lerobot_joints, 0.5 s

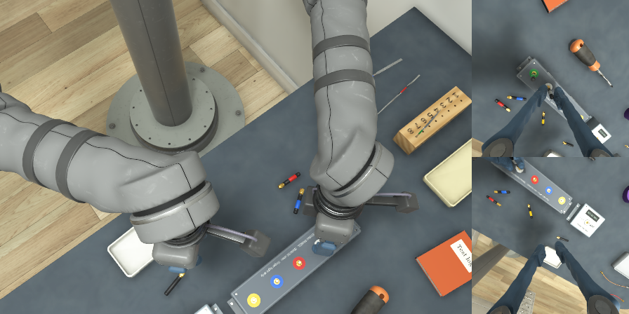R joints 73 19 -57 65 113 -134 34, 660 -164 156, 0 0 -100, 80 -60 0, 22. L joints 76 -5 -67 26 88 -94 105, 740 33 69, 17 -5 -99, 73 -67 15, 14. Camera 801 -167 821, -33 18 -93, 48 88 0
{"right_j1.pos": 72.9, "right_j2.pos": 19.2, "right_j3.pos": -57.4, "right_j4.pos": 64.7, "right_j5.pos": 112.8, "right_j6.pos": -134.3, "right_j7.pos": 33.8, "right_grip.pos": 18, "left_j1.pos": 76.2, "left_j2.pos": -5.0, "left_j3.pos": -67.1, "left_j4.pos": 26.3, "left_j5.pos": 88.2, "left_j6.pos": -93.6, "left_j7.pos": 105.1, "left_grip.pos": 12}

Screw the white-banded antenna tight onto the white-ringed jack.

{"right_j1.pos": 72.9, "right_j2.pos": 19.2, "right_j3.pos": -57.4, "right_j4.pos": 64.7, "right_j5.pos": 112.8, "right_j6.pos": -134.3, "right_j7.pos": 33.8, "right_grip.pos": 18, "left_j1.pos": 76.4, "left_j2.pos": -5.1, "left_j3.pos": -67.3, "left_j4.pos": 25.7, "left_j5.pos": 88.7, "left_j6.pos": -93.4, "left_j7.pos": 163.1, "left_grip.pos": 0}
